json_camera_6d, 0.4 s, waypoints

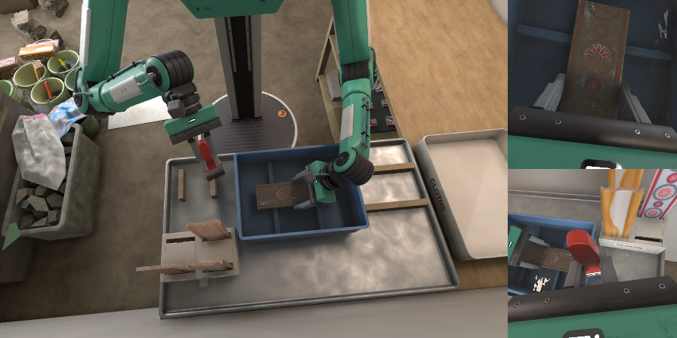R -99 -14 602, 32 87 37, -91 39 -13, 19. L 129 74 797, -55 37 75, -9 -92 39, 75. Base. Camera 1570, -3 -40 -92
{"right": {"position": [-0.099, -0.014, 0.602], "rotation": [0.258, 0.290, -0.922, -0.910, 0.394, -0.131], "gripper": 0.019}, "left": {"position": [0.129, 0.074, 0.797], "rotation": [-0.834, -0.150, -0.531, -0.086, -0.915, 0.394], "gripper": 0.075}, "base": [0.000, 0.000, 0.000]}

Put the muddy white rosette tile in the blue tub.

{"right": {"position": [-0.099, -0.014, 0.602], "rotation": [0.258, 0.290, -0.922, -0.910, 0.394, -0.130], "gripper": 0.000}, "left": {"position": [0.129, 0.079, 0.807], "rotation": [-0.834, -0.150, -0.531, -0.086, -0.915, 0.394], "gripper": 0.064}, "base": [0.000, 0.000, 0.000]}
